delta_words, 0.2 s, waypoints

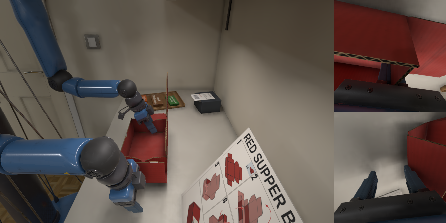R -85 472 328, 22 94 27, 1 -28 96, 63. L -65 496 676, 43 90 -1, 2 0 100, 7. Base. Camera 518, 0 51 86, 100 1 0

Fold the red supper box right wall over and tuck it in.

R up 19 away 51 tipaway 16 cw 1 tipright 4 open 2 L left 1 down 10 tipleft 1 close 7 B499500500
